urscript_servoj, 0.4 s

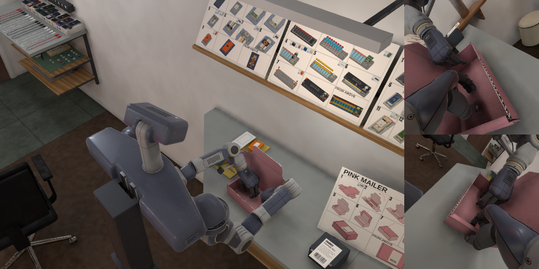R joints -9 34 7 60 27 -92 -85, 514 -82 32, 0 -10 -100, 2 99 -10, 2, tips 16 32 124, 19 52 122, 7 45 58, -10 43 56, -22 42 51. L joints 1 32 -11 59 43 -80 -83, 521 55 18, 6 -2 -100, -6 100 -2, 29, tips 15 -26 124, 24 -70 125, 6 -71 125, -10 -41 64, -21 -40 58. Torso joints 695. Base. Camera -369 -809 1545, 44 59 -68, 78 -63 -5
servoj([-0.1499, 0.5998, 0.1301, 1.0474, 0.4716, -1.6021, -1.4831]) # right
rq_move(250) # right
set_thumb([0.016, 0.032, 0.124]) # right
set_index([0.019, 0.052, 0.122]) # right
set_middle([0.007, 0.045, 0.058]) # right
set_ring([-0.010, 0.043, 0.056]) # right
set_little([-0.022, 0.042, 0.051]) # right
servoj([0.0185, 0.5504, -0.1840, 1.0348, 0.7467, -1.4032, -1.4401]) # left
rq_move(177) # left
set_thumb([0.015, -0.026, 0.124]) # left
set_index([0.024, -0.070, 0.125]) # left
set_middle([0.006, -0.071, 0.125]) # left
set_ring([-0.010, -0.041, 0.064]) # left
set_little([-0.021, -0.040, 0.058]) # left
set_torso([0.695])
set_base([0.000, 0.000, 0.0000])

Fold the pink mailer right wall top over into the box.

servoj([-0.1466, 0.6426, 0.1306, 1.1541, 0.4841, -1.7428, -1.3999]) # right
rq_move(230) # right
set_thumb([0.016, 0.025, 0.124]) # right
set_index([0.016, 0.061, 0.124]) # right
set_middle([0.007, 0.043, 0.061]) # right
set_ring([-0.010, 0.042, 0.058]) # right
set_little([-0.022, 0.041, 0.052]) # right
servoj([0.0191, 0.5464, -0.1825, 1.0045, 0.7465, -1.3822, -1.4606]) # left
rq_move(170) # left
set_thumb([0.016, -0.024, 0.125]) # left
set_ring([-0.010, -0.040, 0.064]) # left
set_base([0.000, 0.000, -0.0006])
